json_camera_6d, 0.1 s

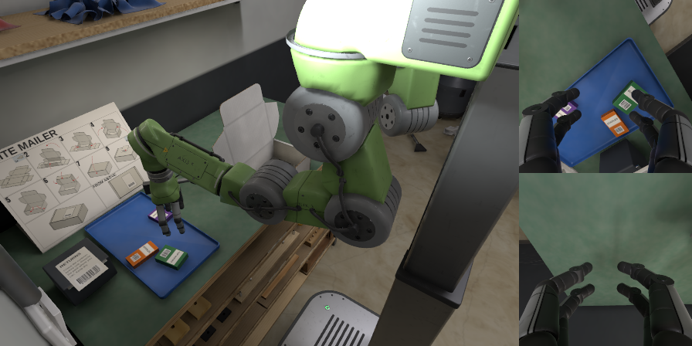R 181 -275 1299, -30 57 77, -60 51 -61, 35, tips 18 -26 147, 18 25 146, -18 25 146, -18 -25 146. L -233 123 863, 5 78 63, 21 61 -77, 75, tips 18 45 147, 18 -46 147, -18 -45 147, -18 46 147. Base. Camera 727, -4 -78 -62
{"right": {"position": [0.181, -0.275, 1.299], "rotation": [0.744, 0.641, -0.187, -0.598, 0.515, -0.615], "gripper": 0.035, "thumb": [0.018, -0.026, 0.147], "index": [0.018, 0.025, 0.146], "middle": [-0.018, 0.025, 0.146], "ring": [-0.018, -0.025, 0.146]}, "left": {"position": [-0.233, 0.123, 0.863], "rotation": [0.978, -0.164, 0.133, 0.206, 0.605, -0.769], "gripper": 0.075, "thumb": [0.018, 0.045, 0.147], "index": [0.018, -0.046, 0.147], "middle": [-0.018, -0.045, 0.147], "ring": [-0.018, 0.046, 0.147]}, "base": [0.000, 0.000, 0.000]}

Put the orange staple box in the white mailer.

{"right": {"position": [0.181, -0.275, 1.299], "rotation": [0.745, 0.641, -0.187, -0.598, 0.515, -0.614], "gripper": 0.035, "thumb": [0.018, -0.026, 0.147], "index": [0.018, 0.025, 0.146], "middle": [-0.018, 0.025, 0.146], "ring": [-0.018, -0.025, 0.146]}, "left": {"position": [-0.289, 0.150, 0.841], "rotation": [0.891, -0.305, 0.335, 0.452, 0.546, -0.706], "gripper": 0.075, "thumb": [0.018, 0.045, 0.147], "index": [0.018, -0.046, 0.147], "middle": [-0.018, -0.046, 0.147], "ring": [-0.018, 0.046, 0.147]}, "base": [0.000, 0.000, 0.000]}
